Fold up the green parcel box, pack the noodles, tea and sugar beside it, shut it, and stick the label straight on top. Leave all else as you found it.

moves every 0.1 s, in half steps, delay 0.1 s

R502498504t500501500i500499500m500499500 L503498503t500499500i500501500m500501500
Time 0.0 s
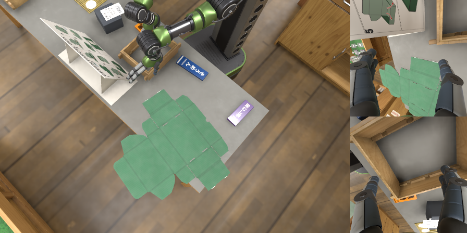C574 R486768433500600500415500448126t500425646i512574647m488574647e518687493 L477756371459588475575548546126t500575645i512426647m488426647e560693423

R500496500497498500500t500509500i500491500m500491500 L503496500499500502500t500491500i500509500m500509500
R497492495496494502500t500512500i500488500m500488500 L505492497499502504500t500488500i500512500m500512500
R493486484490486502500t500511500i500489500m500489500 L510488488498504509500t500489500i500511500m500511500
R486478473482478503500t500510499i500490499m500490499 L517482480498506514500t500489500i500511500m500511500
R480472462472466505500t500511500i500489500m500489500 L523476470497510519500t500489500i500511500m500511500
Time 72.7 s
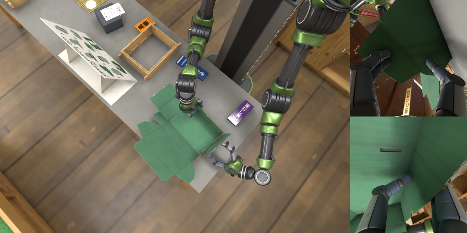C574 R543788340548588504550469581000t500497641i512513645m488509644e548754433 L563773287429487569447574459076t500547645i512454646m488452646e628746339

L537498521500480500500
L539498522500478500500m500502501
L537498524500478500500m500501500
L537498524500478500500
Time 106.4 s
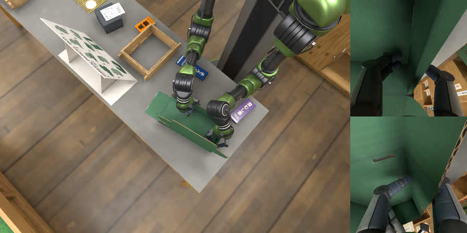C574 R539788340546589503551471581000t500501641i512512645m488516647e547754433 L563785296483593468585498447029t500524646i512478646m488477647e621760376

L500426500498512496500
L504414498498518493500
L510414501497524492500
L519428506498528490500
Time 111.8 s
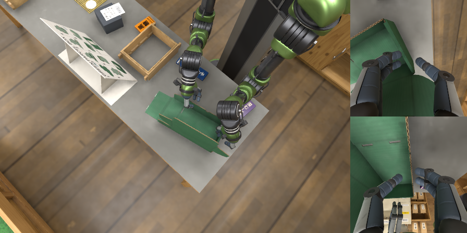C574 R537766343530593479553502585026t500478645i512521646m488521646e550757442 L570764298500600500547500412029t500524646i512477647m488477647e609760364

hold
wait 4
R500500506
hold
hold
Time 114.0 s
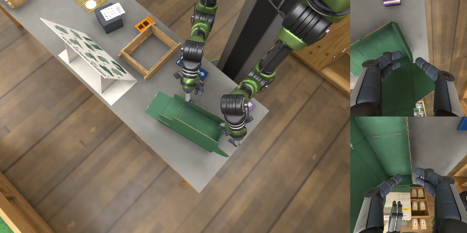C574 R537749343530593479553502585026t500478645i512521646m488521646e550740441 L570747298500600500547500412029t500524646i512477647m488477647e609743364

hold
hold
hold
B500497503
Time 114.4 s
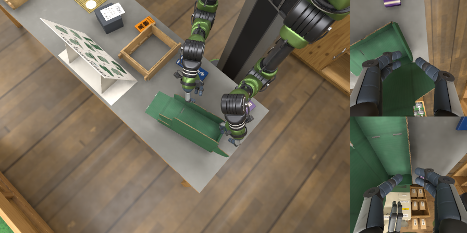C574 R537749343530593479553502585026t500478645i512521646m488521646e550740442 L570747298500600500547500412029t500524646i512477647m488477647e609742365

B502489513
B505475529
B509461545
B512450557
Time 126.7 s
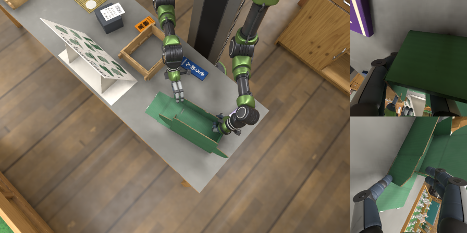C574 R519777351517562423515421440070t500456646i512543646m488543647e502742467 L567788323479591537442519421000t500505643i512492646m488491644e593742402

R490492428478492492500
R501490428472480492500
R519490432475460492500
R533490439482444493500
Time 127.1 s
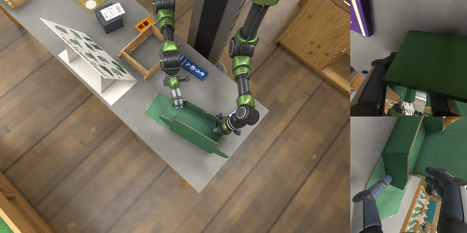C574 R518776342521554419514416448071t500455646i512543646m488543647e502742463 L567788323480591537442519421000t500505643i512492646m488491644e593742402

R550492448490432497500t500502500
R561494460496424499500
R569496475498422499500
R573496489500420500500t500502500
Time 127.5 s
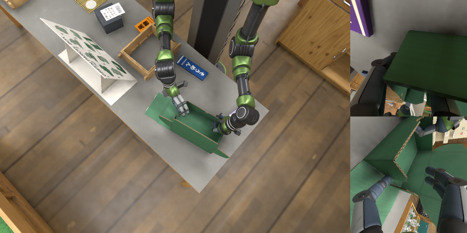C574 R525775333548547426526412461071t500455646i512543646m488543647e501740453 L567788323479591537442519421000t500505643i512492646m488491644e593742402

R573496504500420500500
R572498517500424500500t500502500
R561498523500432500500
R547500525500446500500
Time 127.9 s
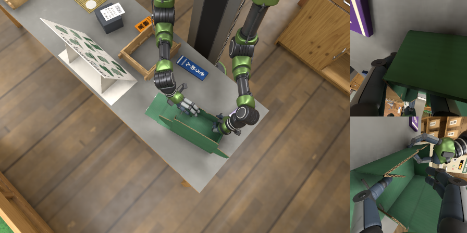C574 R536775333574547452540412474070t500456645i512543646m488543647e501737441 L567788323479591537442519421000t500505643i512492646m488491644e593742402

R524498515500470500500
R496498505500496500500
R464498490500528500500
R432498484500552500500
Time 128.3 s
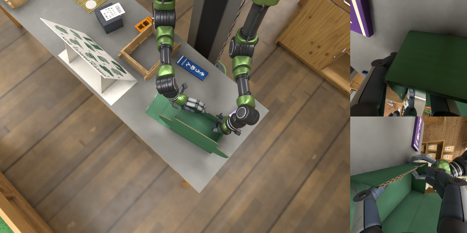C574 R541775335582547468544412483069t500457645i512543646m488543647e502735437 L567788323479591537442519421000t500505643i512492646m488491644e593742402

R411498493498568499500t500499500
R400500509498570499500
R407500526498558499500 Lt500478488i500527484m500522487
R422502536500540500500
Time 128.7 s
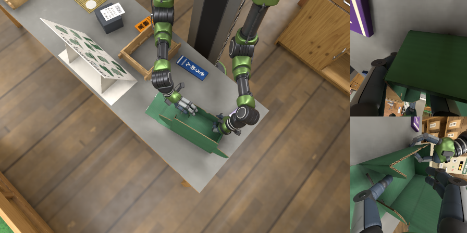C574 R530775333570547446538412471069t500457645i512543646m488543647e500738444 L567788323479591537442519421000t500505643i512492646m488491644e593742402

R446502533
R469502524
R484500513
hold
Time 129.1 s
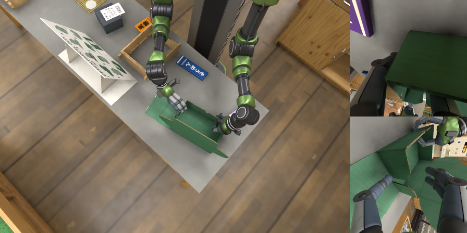C574 R520775338559547435532412465069t500456645i512543646m488543647e499741454 L567788323479591537442519421000t500505643i512492646m488491644e593742402

hold
hold
hold
R497492503502498501500t500494500i500505500m500505500
R492486503503496503500
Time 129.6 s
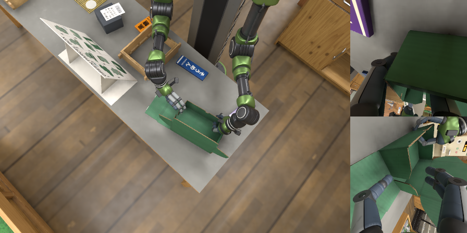C574 R519775338559547435532412465070t500456645i512543646m488543647e499741454 L567788323479591537442519421000t500505643i512492646m488491644e593742402

R481472507505490507500
R470462511510484513500
R451452521513474522500 L500500503
R432452534518466531500 L500492503
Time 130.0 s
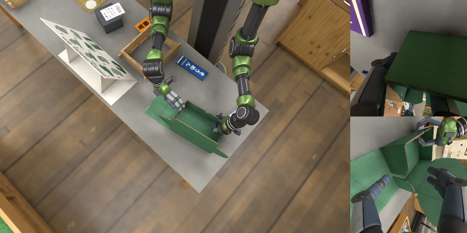C574 R516772339561552440538415464080t500451646i512547646m488547647e499740452 L567788323479591537442519421000t500505643i512492646m488491644e593742402

R412464554517462538500 L500478503
R398482571516462540500 L500462503t500480490i500525485m500521488
R402510582511468533500 L500448503t500485493i500522488m500517491
R414534582507476522500 L500440503t500482491i500524487m500519490
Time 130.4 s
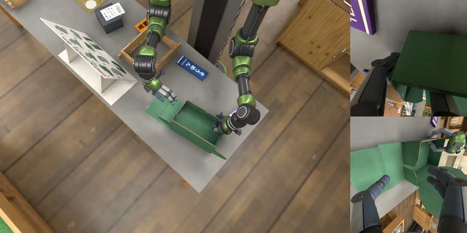C574 R501767349559569458562428468080t500451646i512547646m488548647e496739448 L567784323480591537442519421000t500506644i512492646m488492644e593742402

R441556566502486510500 L499444504t500478488i500526485m500520488
R466566542500496500500 L500450503t500476486i500526484m500521488
R494560513494510492500 L499466502
R512548489489522485500 L500482500m500520488
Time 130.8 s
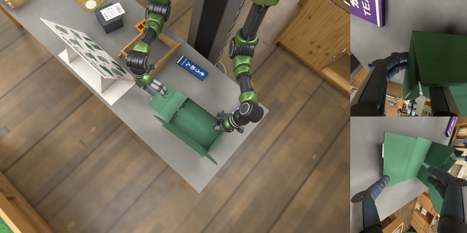C574 R494776357559571461565430470080t500451645i512547646m488548647e496740454 L567776323480591537442519421000t500507644i512493645m488493644e593742401

R523526473486528480500 L500502500i500525485
R529510467482526474500t500501500 L500520503
R525498471482512474500 L497540503i500524486m500523486
R516492485482498474500t500501500 L497554503
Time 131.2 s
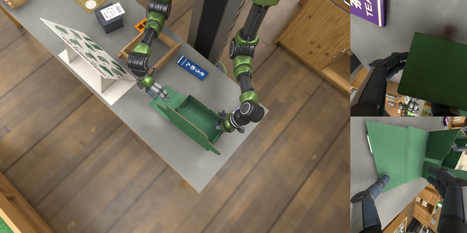C574 R497779353559563450555423468079t500451645i512547646m488548647e497741457 L567777323480591536442519421000t500506644i512494645m488491645e593742401

R504488495484484479500 L497560503
R499486504484478481500 L497556503
R498486506487478484500t500499501 L499544504
R498486506489482488500 L499528504t500479488i500523487m500521488
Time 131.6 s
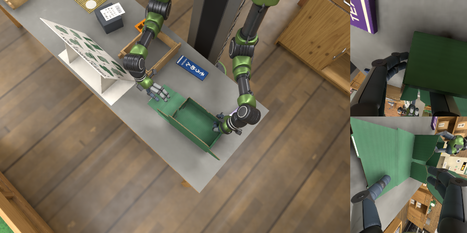C574 R498777352571551450547414479079t500452645i512547646m488548647e495741457 L567787323480591537442519421000t500506644i512494645m488491644e593742402

R499490504494488492500t500499500 L500516503t500478488
Lt500477487i500524486m500523487
R500498503498496499500
hold
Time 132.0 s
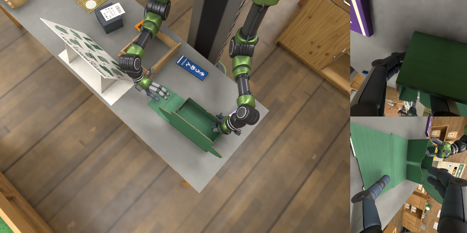C574 R498776352575547453545412484080t500451646i512547646m488548647e495741456 L567788323479591537442519421000t500506644i512494645m488491644e593742402

hold
hold
R508498512502500504500t500504500i500497500m500496500
R518496526503498508500t500509500i500493500m500493500
R537494550508496515500t500503500i500497500m500497500
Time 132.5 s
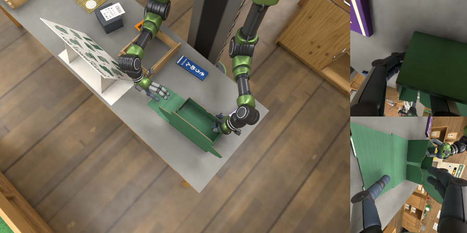C574 R498776353575548454546413484077t500453645i512546646m488546647e495741457 L567788323479591537442519421000t500506644i512493645m488490644e593742402

R554494569512492520500t500510499i500491500m500492500
R568494584515490526500t500498500i500501500m500501500 L500502503501500498500
R574498592518490528500 L500498503503500497500
R574506589520494525500 L500486500508500494500
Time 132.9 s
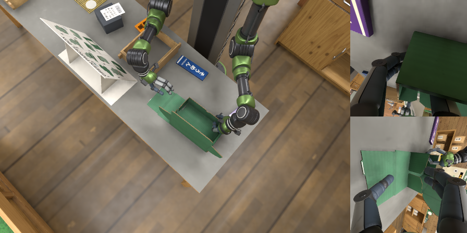C574 R506775363570558459556419481066t500458645i512541646m488541647e499742466 L567788323479591537442519421000t500506644i512494645m488491644e593742402

R567512578524500521500t500498500 L497474497515500489500
R550518556528510511500 L494458492521500481500
R531520534529518503500 L491450489528500476500
R515518516524518497500 L489452488528500476500t500479489i500522487m500522488
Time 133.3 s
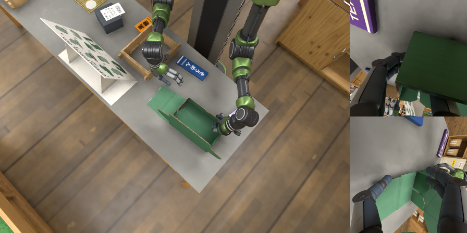C574 R516777374563570467564429470072t500455645i512544646m488543647e501743471 L566784323485589544443528423000t500506644i512494645m488491644e592741396

R506512505517514496500 L489458491525500480500t500485493i500518490m500518490
R502506501 L492472494t500486494i500517491m500517491
R500502503504504498500
Lt500485493
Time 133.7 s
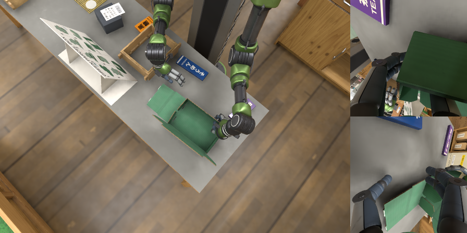C574 R517780375562572469560431459072t500455645i512544646m488544647e501742470 L565779321494584554447543427000t500506644i512494645m488491644e590739388

hold
hold
hold
R494502495
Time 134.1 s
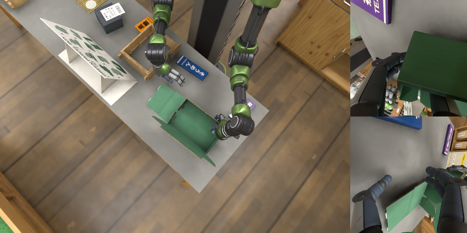C574 R517780375562572469559431459072t500455645i512544646m488544647e501742470 L565778321494583555447544427000t500506644i512494645m488491644e590739387

R488504487500502500500
R475506471500508500500
R464506459500516500500
R456504450500524500500 L502504504496500502500
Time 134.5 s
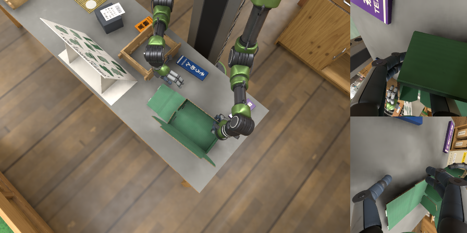C574 R515780373561572468559431458072t500455645i512544646m488544647e501742468 L565778321494584555447544427000t500506644i512494645m488491644e590739387

R455500448498528499500 L503512508492500506500
R460496458497522495500 L507524511484498513500
R468492470494510492500 L510534513477498517500t500483492i500518491m500518491
R480488486492496488500 L511542515475500520500t500480490i500520489m500520489
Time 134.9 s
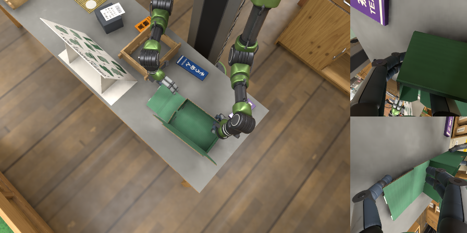C574 R507781364558570459551429451072t500455645i512544646m488544647e499742462 L566781322489586549445536425000t500506644i512493645m488491644e591740392

R488484495489482485500 L510546513475500520500t500477487i500523487m500522487
R496478502486470483500 L507544511480500517500t500476486i500524486m500523486
R497472503482460482500 L503538508485500511500
R500456500472448481500 L502526504
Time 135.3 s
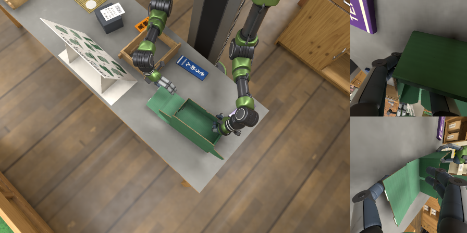C574 R506778364569562463550422462072t500455645i512544646m488544647e498742460 L567788323481590539442521421000t500506644i512493645m488491644e593742401

R503440497462436483500
R508432491451424487500 L502514504t500478488m500524486
R513432488442418490500 L502514504500500500500
R519440484437414496500 Lt500474482i500523488m500520491
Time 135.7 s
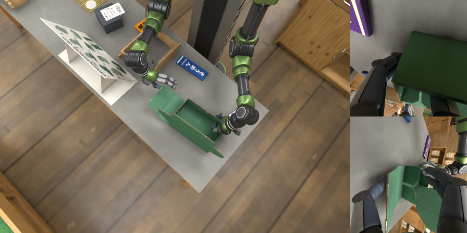C574 R507769364583551476551414494073t500454645i512544646m488544647e496741457 L567788323480591537442519421000t500505643i512493645m488491644e593742402

R521448484433414498500t500500501i500502500m500502500
R517462477434412494500
R512474471439412488500t500499500m500502500
R504488461447412481500
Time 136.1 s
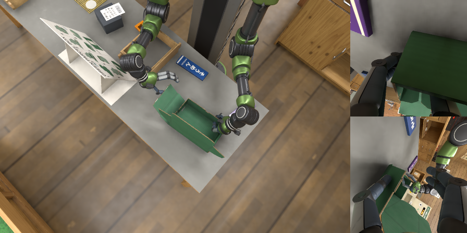C574 R510761361590543505535421550075t500454646i512545646m488545647e493739447 L566788323480591536442519421000t500505643i512492645m488490644e593742402

R501500453459418478500t500500499
R503516444476440479500
R509528437492466485500
R513536438505492491500
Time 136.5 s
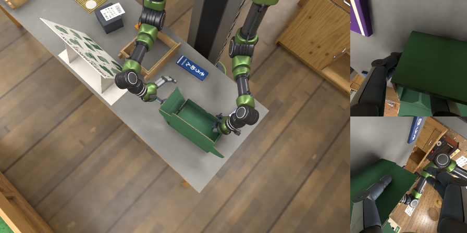C574 R510762355588537529507429570074t500454645i512545646m488545647e489733435 L566788323480591536442519421000t500504643i512492646m488490644e593742402

R516536448513508498500
R511528465512512502500
Rt500493501
R505514491t500486501
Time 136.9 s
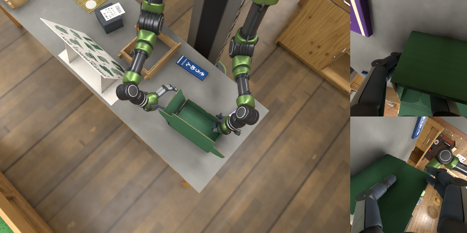C574 R512766347590533530506425566062t500467644i512545646m488545647e487727424 L567788323480591536442519421000t500505643i512492646m488490644e593742402

Rt500482501
Rt500480501
Rt500481500
Rt500479500
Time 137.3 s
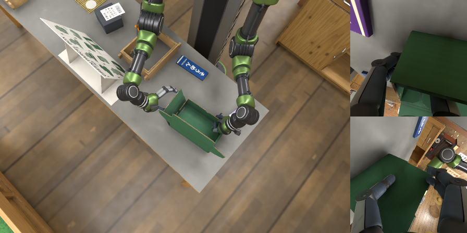C574 R512767346590533529506425566066t500462645i512545646m488546647e487727424 L567788323480591536442519421000t500505643i512492646m488490644e593742402

Rt500478499
Rt500476499
Rt500475498
R503508500t500473498
Rt500472497
Rt500471497
R501510498502502501500t500470497
R501510498t500469496
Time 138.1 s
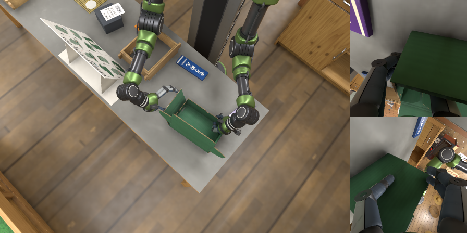C574 R512766347590533529506425566068t500460645i512545646m488546647e487727424 L567788323480591536442519421000t500505643i512492646m488490644e593742402

R501512496t500468496
R501504493502498501500
R497504485506502502500t500506501i500498500m500498500
R492508472513510503500t500518503
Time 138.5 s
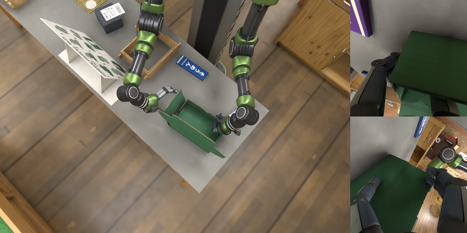C574 R512768345590533530507424565097t500431642i512545646m488545647e487727423 L567788323480591536442519421000t500504643i512492646m488490644e593742402

R488514458523528507500t500519503m500497500
R487520450536550513500t500517502i500498500
R491522445544568519500t500511501i500492500m500491500
R502518449545582525500t500523498i500482498m500481498
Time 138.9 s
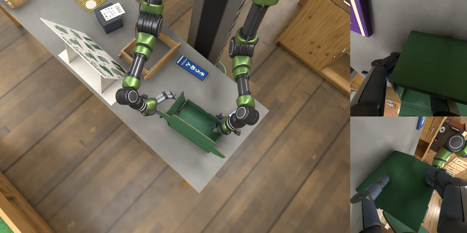C574 R510771338593534516523416549072t500453646i512542646m488543647e486725420 L567788323480591537442519421000t500504643i512492646m488490644e593742402

R514514456538588535500t500523497i500480497m500480497
R529508467529590546500t500499500i500506500m500505500
R539506476522588558500t500491501i500511501
R544506482514584567500i500512502m500516502
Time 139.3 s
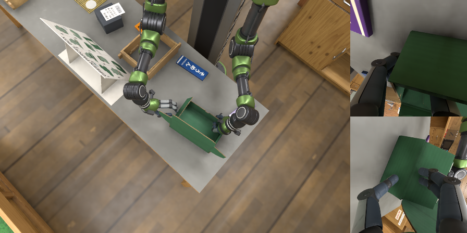C574 R513773332583554483556418514055t500462645i512536646m488533645e493731428 L567788323480591536442519421000t500504643i512492646m488490644e593742402

R544510488507578575500t500500501i500500501m500509502
R541514493505568578500t500503500
R534516497502558575500m500497500
R527516499500546565500m500495500
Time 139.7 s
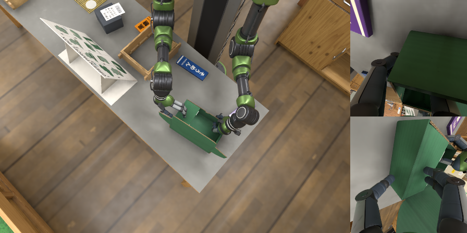C574 R518775329545580461583446485061t500462645i512538647m488542647e503734434 L567788323479591536442519421000t500505643i512492646m488490644e593742402

R519514503498532551500i500496500m500495500
R512508502500520531500
R506504502501510517500
Ri500497500
